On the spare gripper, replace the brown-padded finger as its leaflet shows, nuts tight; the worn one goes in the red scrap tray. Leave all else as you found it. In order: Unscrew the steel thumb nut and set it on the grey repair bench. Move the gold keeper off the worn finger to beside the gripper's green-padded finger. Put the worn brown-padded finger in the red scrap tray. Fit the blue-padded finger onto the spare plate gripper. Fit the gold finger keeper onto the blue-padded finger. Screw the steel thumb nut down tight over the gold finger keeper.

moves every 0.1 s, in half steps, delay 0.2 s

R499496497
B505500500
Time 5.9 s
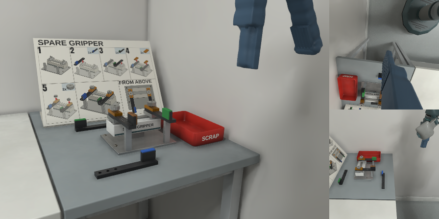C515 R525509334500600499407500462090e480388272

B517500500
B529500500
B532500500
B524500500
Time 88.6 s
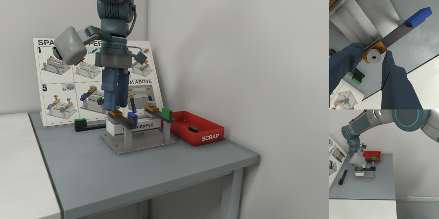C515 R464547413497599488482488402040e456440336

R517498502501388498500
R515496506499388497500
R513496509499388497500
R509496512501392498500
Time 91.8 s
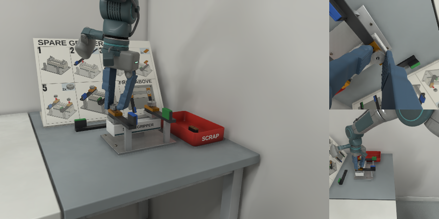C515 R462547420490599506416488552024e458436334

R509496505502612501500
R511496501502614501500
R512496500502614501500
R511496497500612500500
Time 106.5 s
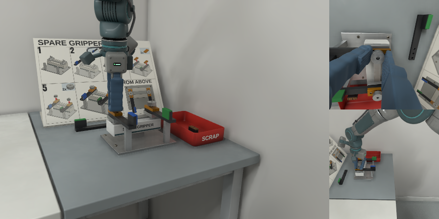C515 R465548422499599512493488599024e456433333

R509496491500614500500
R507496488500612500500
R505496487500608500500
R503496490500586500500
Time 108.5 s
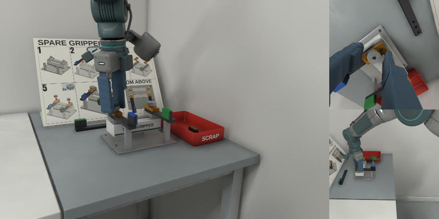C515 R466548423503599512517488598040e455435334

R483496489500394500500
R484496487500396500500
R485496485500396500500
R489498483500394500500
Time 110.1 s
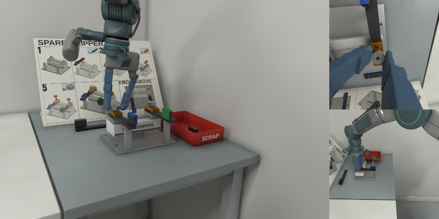C515 R462548418488599499401488492024e458438335

R502496508500610500500
R505496507502612501500
R508496507502612501500
R509496505501614503500
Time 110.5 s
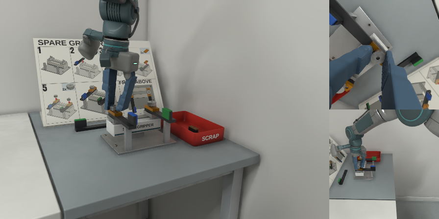C515 R462548420491599507421488560024e457435334

R511496501501614503500
R510496499502612501500
R511496497500612500500
R510496494500610500500
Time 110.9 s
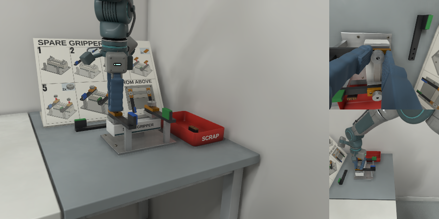C515 R465548422498599512493488599024e456433333

R508496493500594500500
R507498492501576498500
R505498491500566500500
R505498491500564500500
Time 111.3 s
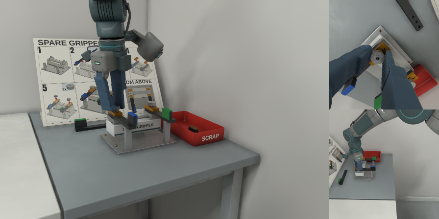C515 R467548421507599510560488579024e454434334

R502500492500564500500
R502500492500562500500
R500500491500552500500
R500500491498538499500
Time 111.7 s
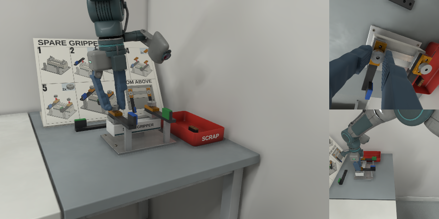C515 R468548420511599506589488544024e454435334

R499500493498522499500
R499500497500510500500
R499500497
hold
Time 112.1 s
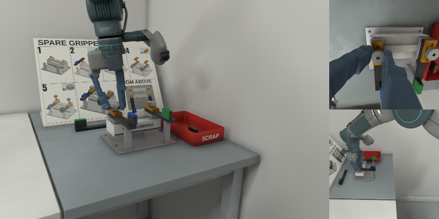C515 R468548419512599503597488523023e453436335

R499500497500502500521
hold
hold
hold
hold
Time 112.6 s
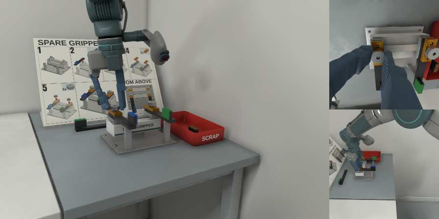C515 R468548419512599503597488522033e453436335

hold
R497494496
R499482497
R502466496
R502446496503496499500
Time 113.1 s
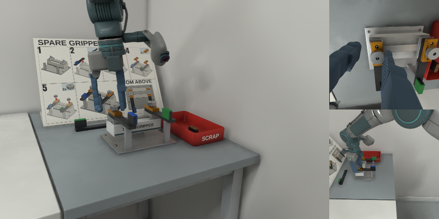C515 R469547419512599502597488521045e453436335

R501436494504490500500
R497440485508476498500
R492452477512464495500
R489460471515456493500
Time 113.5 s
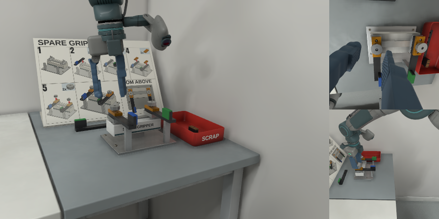C515 R469536418512599507595486530045e453426330

R489462471518452492500
R490462469518450492500
R490464469517448493500
R489464471517450493500
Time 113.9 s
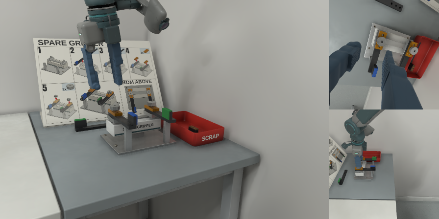C515 R466528412512596524578476558045e452410319

R490464472515452493500
R491470475513460493500
R493478480511470497500
R497486489505484498500
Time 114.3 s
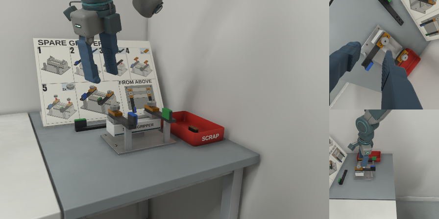C515 R464521407506592538552464578045e453400309

hold
R496498498
hold
hold
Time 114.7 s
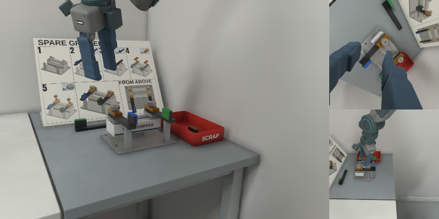C515 R464520406504591541546462580045e453399308

hold
hold
hold
hold
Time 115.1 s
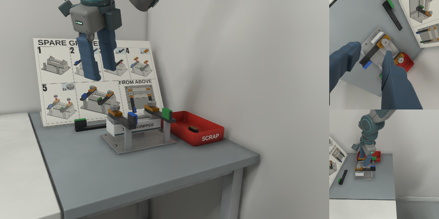C515 R464520406504591541546462580045e453399308

hold
hold
hold
hold
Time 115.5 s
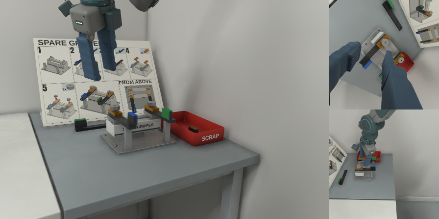C515 R464520406504591541546462580045e453399308

done
